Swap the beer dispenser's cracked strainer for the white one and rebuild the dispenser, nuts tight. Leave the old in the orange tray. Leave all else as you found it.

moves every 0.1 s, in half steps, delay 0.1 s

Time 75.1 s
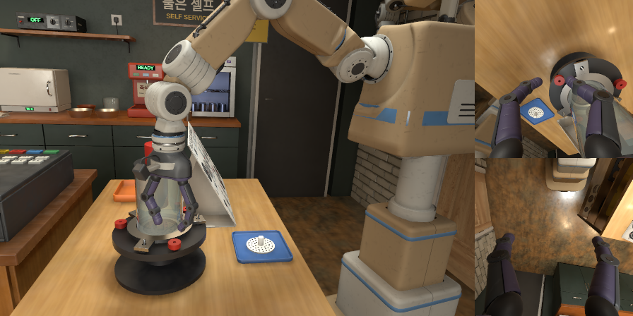C516 R639501572500600500405500468126t500426646i500574647e686434539 L471573391500600500407500538038t500528646i500473647e511464413

B553472543
B553472542
B551472541
B549473540
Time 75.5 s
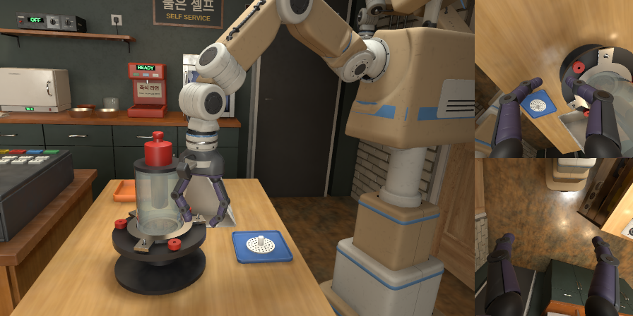C516 R630501597500600500410500457126t500426646i500574647e680434570 L486573396500600500403500526038t500528646i500473647e522464423

B546475537
B543477534
B538479531
B533481527
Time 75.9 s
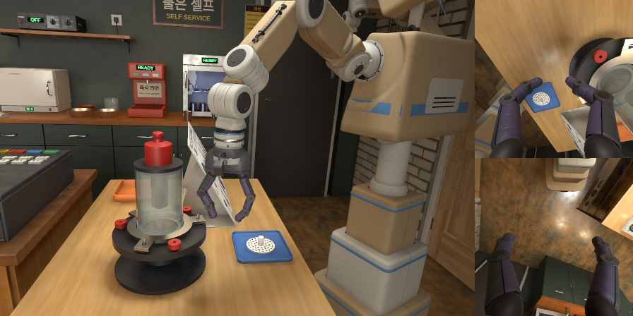C516 R620501617500600500415500447126t500426646i500574647e673434596 L498573402500600500401500515038t500528646i500473647e532464432

B527485522
B522488517
B515491512
B509495507
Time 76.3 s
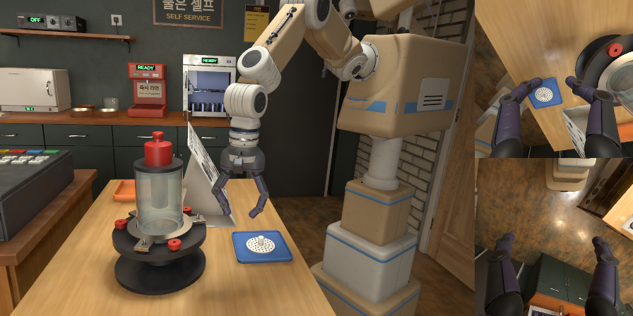C516 R613501628500600500419500442126t500426646i500574647e666434612 L505573406500600500400500509038t500528646i500473647e537464439

hold
hold
hold
hold
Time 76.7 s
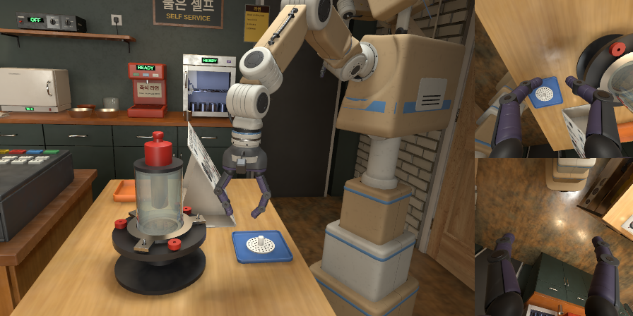C516 R612501629500600500419500441126t500426646i500574647e665434615 L505573406500600500400500508038t500528646i500473647e538464440

hold
L500494507496504501500t500510500i500490500
L498494514491508501500t500522500i500478500
L496492522487512502500t500531500i500468500
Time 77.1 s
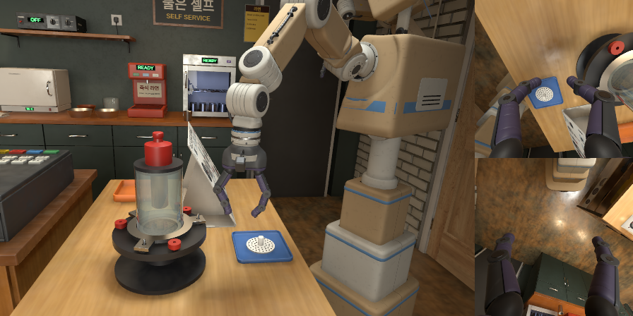C516 R612501629500600500419500441126t500426646i500574647e665434615 L505572407499600498401499510048t500533646i500469647e538463441

L492490527482516503500t500535500i500463500
L489488532476518504500t500526500i500472499
L486486539473522507500
L484486540471524508500
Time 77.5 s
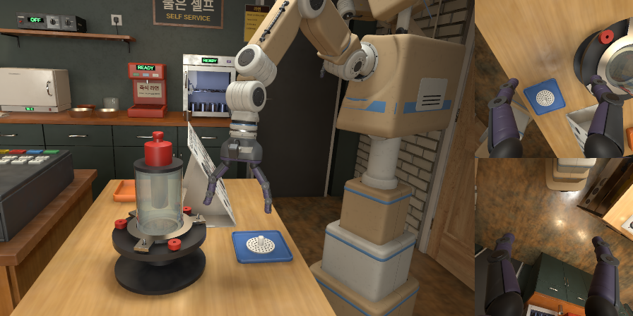C516 R612501629500600500419500441126t500426646i500574647e665434615 L502571413495598483403499522126t500572646i500429647e535457446

L482486537470526509500
L481486535469526512500
L480486534472526512500
L477488530470526513500
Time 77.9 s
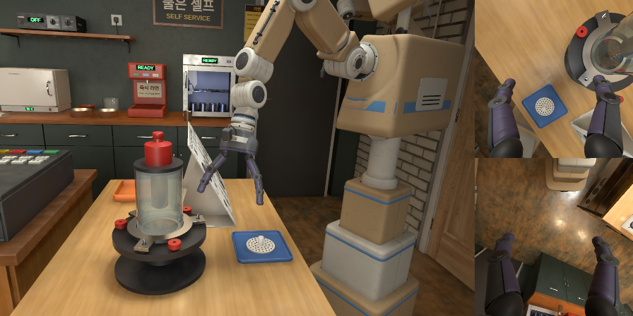C516 R612501629500600500419500441126t500426646i500574647e665434615 L498568420483592464409499541126t500574646i500426647e532452453

L476488529471526515500
L475488527473526517500
L474486523474524518500
L475486520473526521500
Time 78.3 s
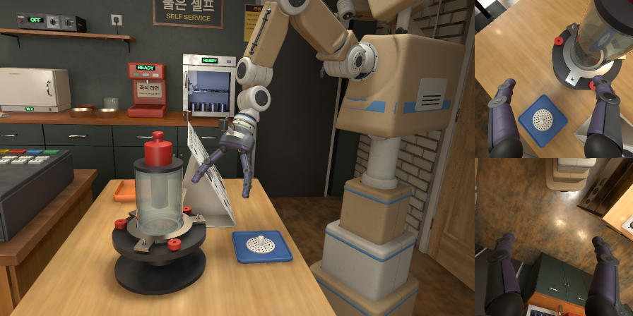C516 R612501629500600500419500441126t500426646i500574647e665434615 L491565426465580451418500558126t500574646i500426647e529453457

L475488517475526520500
L473488514476526522500
L472488512476526524500
L474488508478526525500
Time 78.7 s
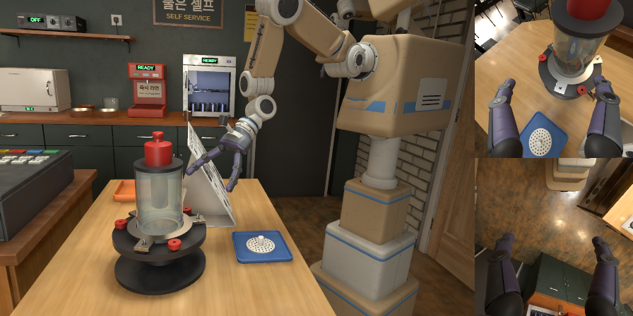C516 R612501629500600500419500441126t500426646i500574647e665434615 L484563430445564447431500572126t500574646i500426647e524459458

L475488506481524525500
L478490503484522523500
L482490503485520520500
L488490501489514515500
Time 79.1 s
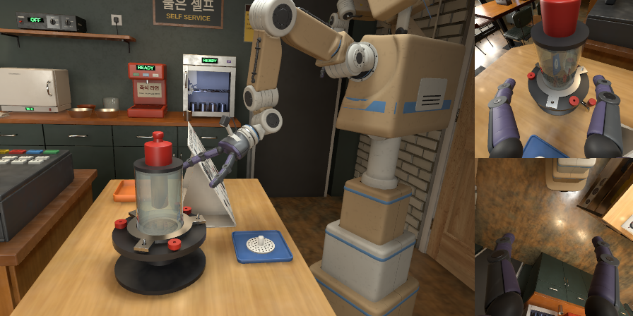C516 R612501629500600500419500441126t500426646i500574647e665434615 L478561431427546450444499583126t500574646i500426647e521466458

L493492500492510510500
hold
L501496502500502503500
hold
